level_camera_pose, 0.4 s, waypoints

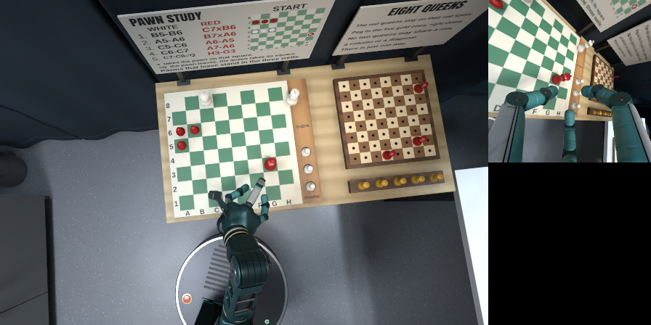R 32 848 32, 37 65 66, 91 -38 -14, 44, tips 0 -30 152, 26 15 152, -26 15 153. Base. Camera 1015, 0 99 12, 100 0 0
R508712258537565566591462486044t500500500i500500500m500500500 B500500500

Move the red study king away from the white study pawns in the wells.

done
